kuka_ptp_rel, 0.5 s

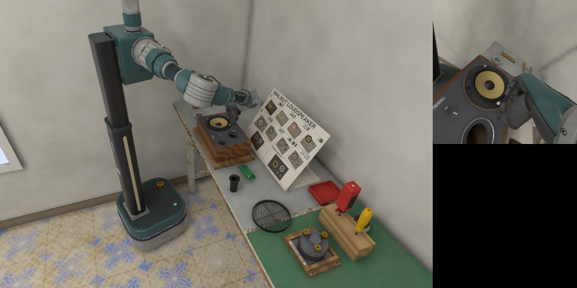R joints 44 92 -69 104 130 -58 -83, 355 -341 125, -7 8 -99, 24 97 6, 8, tips 18 31 106, 18 63 108, 7 43 74, -10 40 66, -22 39 60. Torso joints 771. Base. Camera -392 -1242 898, 47 63 -62, 82 -57 3

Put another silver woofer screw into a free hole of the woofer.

PTP_REL {A1 0.07, A2 -0.63, A3 2.34, A4 16.14, A5 -19.00, A6 6.70, A7 22.18}
GRIP(8.2)
